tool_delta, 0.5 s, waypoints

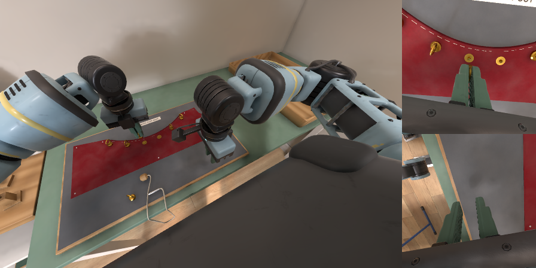R 33 369 192, 1 100 -1, -46 1 89, 21. L -216 370 278, 0 100 0, 94 0 34, 4. Base. Camera 447, 0 80 60, 100 0 0

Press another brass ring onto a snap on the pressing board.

L502501533500500500496 B499501500
